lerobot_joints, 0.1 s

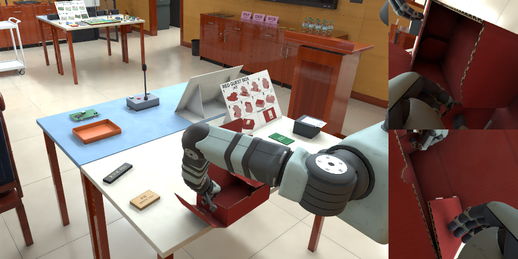R joints 51 45 89 117 -8 59 -124, 483 -89 874, 37 -9 -93, 83 49 28, 50, tips 13 8 105, 17 69 104, 3 71 106, -11 71 102. L joints 96 24 24 84 -16 -3 -106, 550 126 827, 33 1 -94, -20 98 -5, 0, tips 15 -29 91, 17 -41 91, 5 -39 51, -8 -36 47. Torso joints 797. Base. Camera -232 752 1629, 73 -52 -45, -57 -82 2
{"right_j1.pos": 50.9, "right_j2.pos": 45.2, "right_j3.pos": 88.9, "right_j4.pos": 117.2, "right_j5.pos": -8.1, "right_j6.pos": 58.7, "right_j7.pos": -124.1, "right_grip.pos": 62, "right_thumb_x.pos": 12.7, "right_thumb_y.pos": 7.6, "right_thumb_z.pos": 105.0, "right_index_x.pos": 17.4, "right_index_y.pos": 69.4, "right_index_z.pos": 104.4, "right_middle_x.pos": 3.1, "right_middle_y.pos": 71.0, "right_middle_z.pos": 105.8, "right_ring_x.pos": -10.7, "right_ring_y.pos": 71.3, "right_ring_z.pos": 102.2, "left_j1.pos": 96.2, "left_j2.pos": 23.8, "left_j3.pos": 24.2, "left_j4.pos": 84.0, "left_j5.pos": -16.5, "left_j6.pos": -3.2, "left_j7.pos": -105.6, "left_grip.pos": 0, "left_thumb_x.pos": 15.0, "left_thumb_y.pos": -29.2, "left_thumb_z.pos": 91.1, "left_index_x.pos": 16.6, "left_index_y.pos": -40.6, "left_index_z.pos": 90.7, "left_middle_x.pos": 5.5, "left_middle_y.pos": -38.5, "left_middle_z.pos": 50.9, "left_ring_x.pos": -8.3, "left_ring_y.pos": -35.8, "left_ring_z.pos": 47.1, "t1.pos": 797.3, "forward.pos": 0.0, "left.pos": 0.0, "turn_left.pos": 0.0}

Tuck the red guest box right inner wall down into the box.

{"right_j1.pos": 51.2, "right_j2.pos": 44.2, "right_j3.pos": 94.4, "right_j4.pos": 116.2, "right_j5.pos": 9.2, "right_j6.pos": 58.5, "right_j7.pos": -116.0, "right_grip.pos": 60, "right_thumb_x.pos": 12.4, "right_thumb_y.pos": 7.2, "right_thumb_z.pos": 105.3, "right_index_x.pos": 18.4, "right_index_y.pos": 65.4, "right_index_z.pos": 105.4, "right_middle_x.pos": 3.1, "right_middle_y.pos": 70.8, "right_middle_z.pos": 105.7, "right_ring_x.pos": -10.8, "right_ring_y.pos": 71.9, "right_ring_z.pos": 102.1, "left_j1.pos": 95.8, "left_j2.pos": 23.8, "left_j3.pos": 24.3, "left_j4.pos": 83.5, "left_j5.pos": -16.6, "left_j6.pos": -3.7, "left_j7.pos": -105.5, "left_grip.pos": 0, "left_thumb_x.pos": 19.7, "left_thumb_y.pos": -46.2, "left_thumb_z.pos": 82.8, "left_index_x.pos": 20.4, "left_index_y.pos": -24.7, "left_index_z.pos": 73.7, "left_middle_x.pos": 5.4, "left_middle_y.pos": -38.1, "left_middle_z.pos": 52.5, "left_ring_x.pos": -8.3, "left_ring_y.pos": -35.1, "left_ring_z.pos": 47.7, "t1.pos": 797.0, "forward.pos": -0.1, "left.pos": 0.1, "turn_left.pos": 0.0}
